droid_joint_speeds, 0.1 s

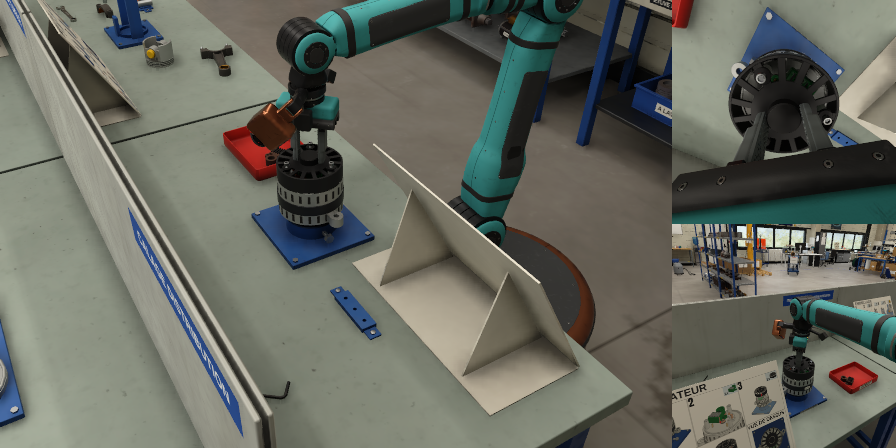R joints -11 -16 112 0 83 -49, 488 80 184, 0 0 -100, -87 50 0, 39. Base. Camera 765 1186 894, -23 -76 -61, -96 29 -1

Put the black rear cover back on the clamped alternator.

[0.01, -0.01, 0.00, 0.00, 0.00, -0.01, 0.51, 0.000, 0.000, 0.00]
